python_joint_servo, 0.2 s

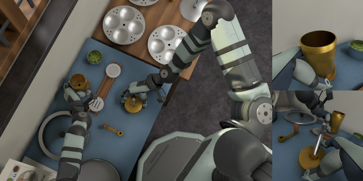R joints 113 31 14 124 -25 17 -42, 401 -74 25, -20 53 -82, 93 37 1, 70, tips 13 -1 105, 20 85 106, 5 78 105, -9 34 55. L joints 91 20 52 85 6 24 -8, 607 -4 16, 12 -66 -74, -98 -19 1, 64, tips 12 0 105, 19 -76 106, 6 -77 105, -9 -36 46. Torso joints 705. Base. Camera 252 125 1272, 13 -19 -97, -80 -61 1
right.servo_j([1.970, 0.546, 0.242, 2.159, -0.443, 0.296, -0.734])
right.gripper.move(0.070)
right.move_thumb(0.013, -0.001, 0.105)
right.move_index(0.020, 0.085, 0.106)
right.move_middle(0.005, 0.078, 0.105)
right.move_ring(-0.009, 0.034, 0.055)
left.servo_j([1.585, 0.356, 0.906, 1.482, 0.098, 0.425, -0.139])
left.gripper.move(0.064)
left.move_thumb(0.012, 0.000, 0.105)
left.move_index(0.019, -0.076, 0.106)
left.move_middle(0.006, -0.077, 0.105)
left.move_ring(-0.009, -0.036, 0.046)
torso.move(0.705)
base.move(0.000, 0.000, 0.000)

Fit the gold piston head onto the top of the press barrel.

right.gripper.move(0.051)
right.move_thumb(0.013, 0.026, 0.104)
right.move_index(0.020, 0.075, 0.108)
right.move_middle(0.005, 0.065, 0.104)
right.move_ring(-0.009, 0.034, 0.052)
left.servo_j([1.584, 0.357, 0.907, 1.480, 0.099, 0.419, -0.137])
left.gripper.move(0.049)
left.move_thumb(0.014, -0.039, 0.099)
left.move_index(0.017, -0.058, 0.105)
left.move_middle(0.005, -0.057, 0.102)
left.move_ring(-0.009, -0.036, 0.047)
